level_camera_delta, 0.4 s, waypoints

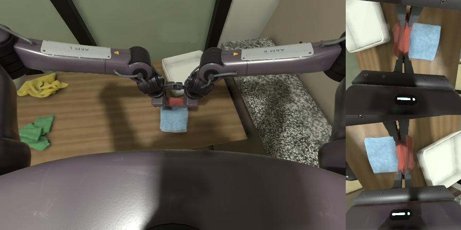R 56 557 347, -16 94 29, 4 -29 96, 7. L -36 557 351, 19 94 28, -5 29 -96, 5. Base. Head 0 64. Camera 721, 0 90 43, 100 0 0

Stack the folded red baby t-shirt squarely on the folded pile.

R496561423535500499501 L496561424534500498495 B500500500
